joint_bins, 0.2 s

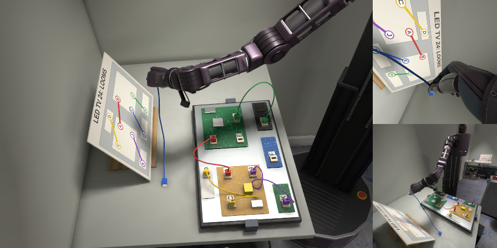R joints 34 31 19 48 134 66 -157, 424 -639 269, -53 -49 -69, 56 -81 15, 0, tips 12 35 106, 14 46 106, 5 38 53, -9 36 47, -18 35 43. Torso joints 924. Base. Camera 1019 -71 1040, -50 -38 -78, -55 83 -6

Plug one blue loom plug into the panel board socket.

111 125 131 154 123 123 142 0 128 128 128 128 128 128 128 128 128 128 128 128 128 128 128 128 128 128 128
